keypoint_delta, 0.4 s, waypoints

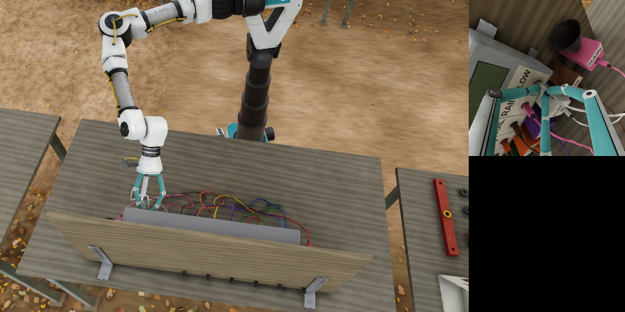R -234 1189 502, -9 71 -70, 8 71 70, 10, tips 0 -19 200, 8 1 198, -6 0 197. Base. Camera 1426, 5 85 53, 100 -5 0

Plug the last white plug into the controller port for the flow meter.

R500500502499498498500504504t500500500i482499494m517500494 B500500500
